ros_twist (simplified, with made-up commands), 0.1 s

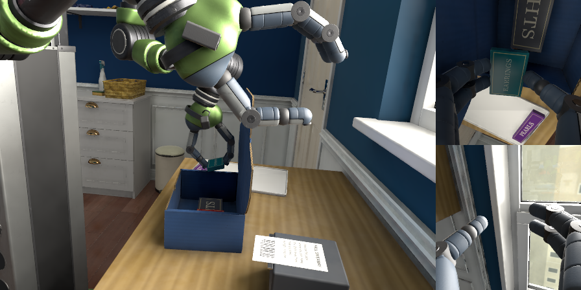R 614 -249 358, 89 34 -31, 29 12 95, 50, tips 0 -34 146, 12 32 147, -12 32 147. L 370 123 127, 26 11 -96, -90 -34 -28, 37, tips 0 26 145, 12 -28 146, -12 -28 146. Base. Camera 646 -591 378, -34 90 -27, 93 37 6

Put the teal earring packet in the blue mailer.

right_twist: {linear: {x: 0.001, y: -0.003, z: -0.001}, angular: {x: 0.00, y: 0.00, z: 0.00}}
right_gripper: {position: 0.050}
right_thumb: {thumb_x: 0.000, thumb_y: 0.000, thumb_z: 0.000}
right_index: {index_x: 0.000, index_y: 0.000, index_z: 0.000}
right_middle: {middle_x: 0.000, middle_y: 0.000, middle_z: 0.000}
left_twist: {linear: {x: 0.022, y: -0.083, z: -0.154}, angular: {x: -0.05, y: 0.14, z: 0.01}}
left_gripper: {position: 0.022}
left_thumb: {thumb_x: 0.000, thumb_y: 0.000, thumb_z: 0.000}
left_index: {index_x: 0.000, index_y: 0.000, index_z: 0.000}
left_middle: {middle_x: 0.000, middle_y: 0.000, middle_z: 0.000}
cmd_vel: {linear: {x: 0.000, y: 0.000}, angular: {z: 0.00}}
